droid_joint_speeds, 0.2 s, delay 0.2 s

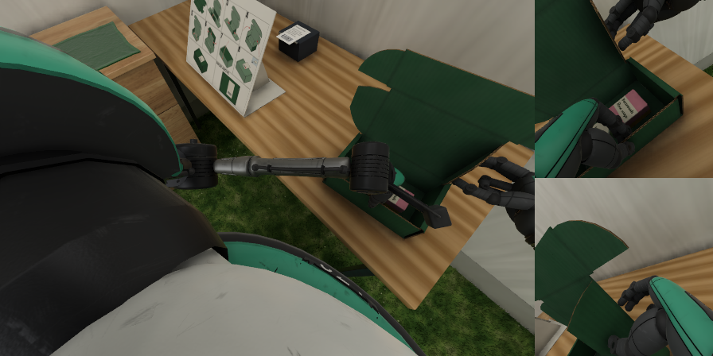R joints -62 123 16 109 88 43 77, 475 -166 923, 12 95 -27, 99 -12 2, 45, tips 15 17 124, 24 77 125, 7 76 125, -10 41 66, -21 39 59. L joints 31 22 -60 120 14 -86 55, 360 -52 843, -13 -11 -99, -96 28 9, 0, tips 16 -39 124, 24 -52 126, 8 -50 123, -10 -43 56, -22 -42 51. Torso joints 273. Base. Head 35 59. Camera 93 39 1307, 34 30 -89, 57 -82 -5

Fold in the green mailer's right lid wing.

[-0.05, 0.19, -0.02, -0.04, 0.18, 0.11, -0.04, 0.81, 0.003, 0.007, 0.001, 0.000, -0.001, 0.001, 0.000, -0.008, 0.001, 0.000, 0.000, 0.000, 0.000, 0.000, 0.000, -0.02, 0.01, -0.01, -0.03, -0.01, 0.04, 0.00, 1.00, 0.000, 0.000, 0.000, 0.000, 0.000, 0.000, 0.000, 0.000, 0.000, 0.000, 0.000, 0.000, 0.000, 0.000, 0.000, 0.011, 0.000, 0.000, 0.00, 0.00, 0.00]
